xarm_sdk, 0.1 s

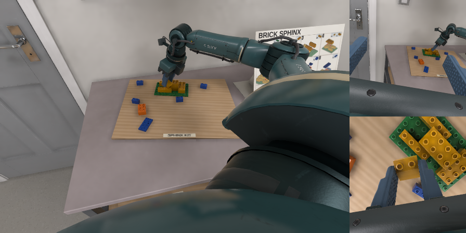R 531 -436 95, 30 5 -95, 15 -99 0, 30. L 310 242 435, 65 -76 -7, -76 -65 -5, 110. Base. Head -44 47. Camera 87 -55 494, 50 -47 -73, -69 -72 0
right.set_servo_cartesian([531.1, -436.3, 94.5, -179.8, -18.0, 8.6])
right.set_gripper_position(235)
left.set_servo_cartesian([309.9, 241.6, 435.0, -145.9, -85.2, -83.6])
left.set_gripper_position(850)
base.move(0.0, 0.0, 0.0)
head.move(-43.7, 46.6)

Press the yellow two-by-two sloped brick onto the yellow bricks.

right.set_servo_cartesian([527.6, -461.0, 98.5, -179.8, -18.0, 18.6])
right.set_gripper_position(166)
left.set_servo_cartesian([310.0, 241.6, 434.9, -146.1, -85.2, -83.4])
base.move(-0.2, 0.1, 0.0)
head.move(-43.6, 46.5)
